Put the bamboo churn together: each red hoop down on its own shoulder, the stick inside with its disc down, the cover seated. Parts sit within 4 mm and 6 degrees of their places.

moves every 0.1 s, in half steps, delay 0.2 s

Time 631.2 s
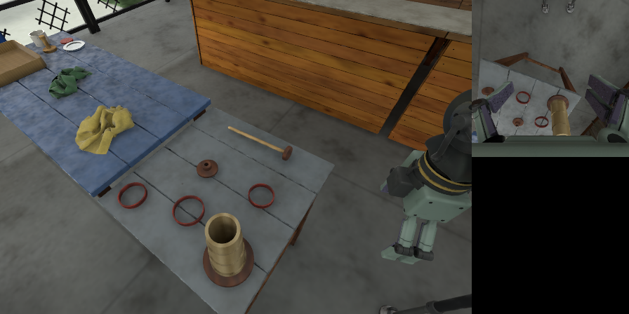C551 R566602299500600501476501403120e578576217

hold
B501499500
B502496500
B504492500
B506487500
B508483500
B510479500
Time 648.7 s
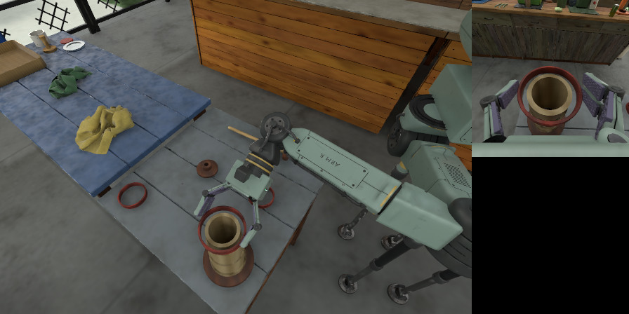C551 R487626305447550431419493558106e587595287

R501570502
R501556502
R500536500
R500526500
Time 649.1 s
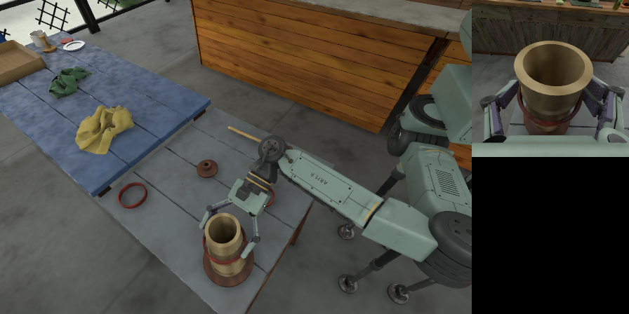C551 R487642305447550431419493558106e585603286

R500518500
R502520499
R502520499
R500524500
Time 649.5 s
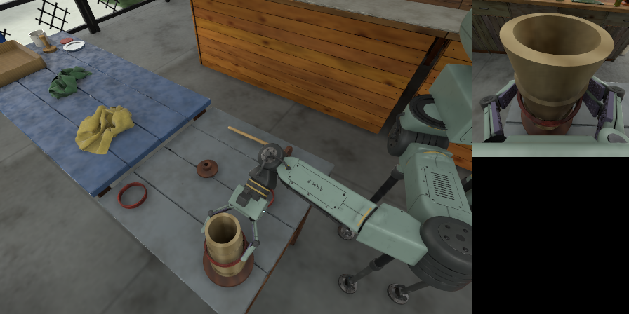C551 R487648305447550431419493558106e585605286

R500538500e494514499
R500552500e489518502
R500558500
R500556500
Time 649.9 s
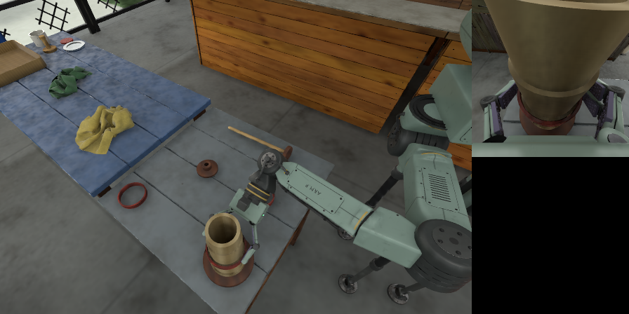C551 R487653305447550431419493558106e584607285

R500542500
R500530500
R500516500
hold
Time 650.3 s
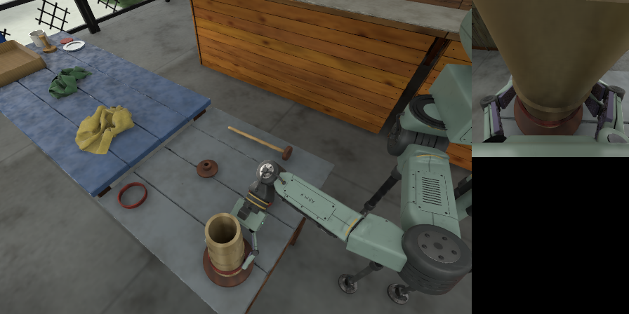C551 R487665305447550431419493558106e582613285

hold
R500502500500500500514
hold
hold
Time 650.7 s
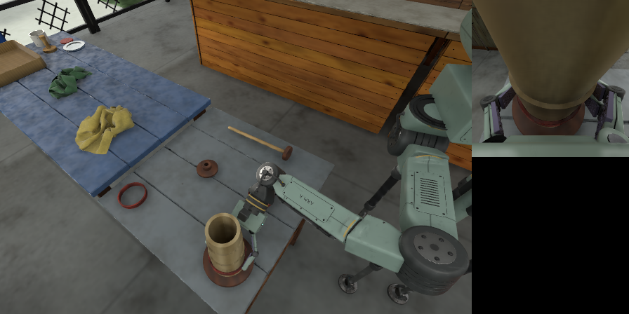C551 R487666305447550431419493558106e582614285

hold
hold
hold
hold
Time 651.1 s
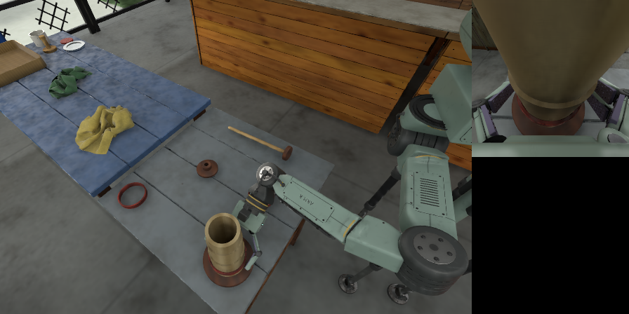C551 R487666305447550431419493558120e582614285

hold
R513494520e493468507
R529486543e484446516
R544476567e477434523
R551474579e472450523
R532474591503504498500e460474529
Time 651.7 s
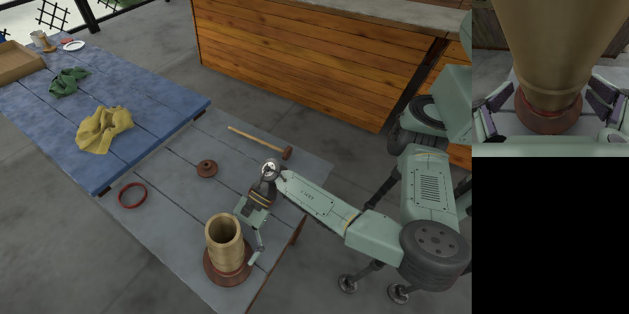C551 R491664311447550431419493558120e579605288

R501476595504508495500e446478538
R453486574504512492500e444480542
R412494556504518492500
R395500537504520492500
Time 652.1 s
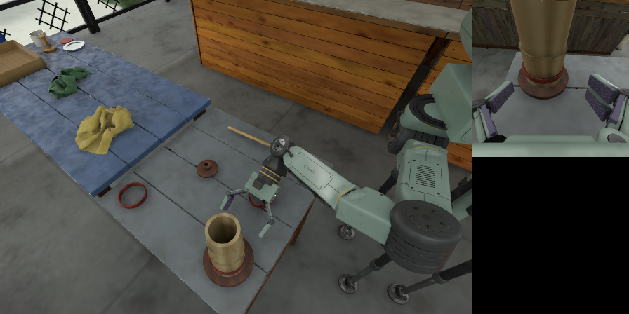C551 R495659329445552435421494562120e570599296

R390500533506520494500
R388500534506522494500
R391502535506522494500
R389502536505524497500
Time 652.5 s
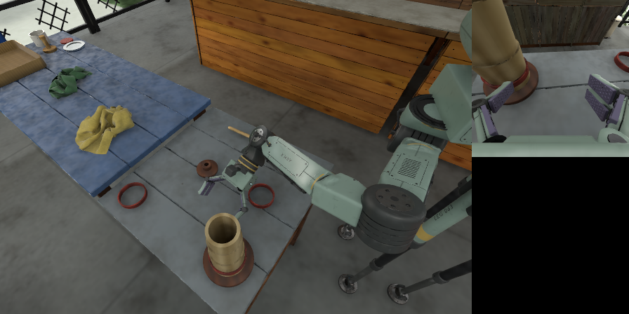C551 R476659337441556443429496570120e563600301

R389500536503524498500
R390500533503524498500e462516537
R388500534504524499500e460516544
R391500532503522501500
